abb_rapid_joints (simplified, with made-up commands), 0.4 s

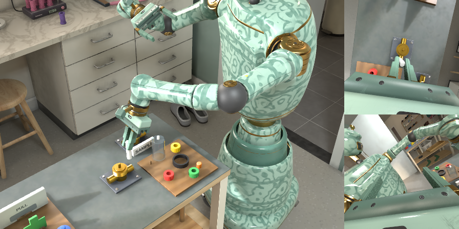R joints 47 44 -14 113 -70 97 -56, 387 -148 364, -33 94 -7, 87 28 -40, 110. L joints 103 28 -101 81 -134 88 49, 645 173 139, 35 11 -93, 29 -96 0, 14. Torso joints 259. Camera 939 1281 1141, -30 -73 -61, -92 38 -1
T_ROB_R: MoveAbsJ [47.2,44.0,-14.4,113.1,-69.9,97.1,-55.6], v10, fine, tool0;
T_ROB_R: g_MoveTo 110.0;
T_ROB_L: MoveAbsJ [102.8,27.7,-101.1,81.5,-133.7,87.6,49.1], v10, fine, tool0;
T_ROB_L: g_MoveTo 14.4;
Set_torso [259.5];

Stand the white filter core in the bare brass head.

T_ROB_L: MoveAbsJ [102.0,24.8,-99.7,70.7,-130.0,83.5,38.3], v150, fine, tool0;
T_ROB_L: g_MoveTo 0.2;
